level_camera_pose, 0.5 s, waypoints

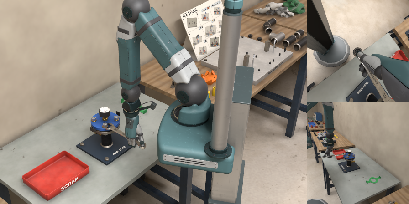R -54 1182 1525, 29 80 53, -38 60 -70, 0, tips 66 95 80, 22 63 93, 5 57 94. Base. Camera 1333, 0 55 83, 100 0 0
R486795631529580553462560430000t500500500i500500500m500500500 B500500500

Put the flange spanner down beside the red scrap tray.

R469789619535580549453560436000t498500500i501499498m500501500
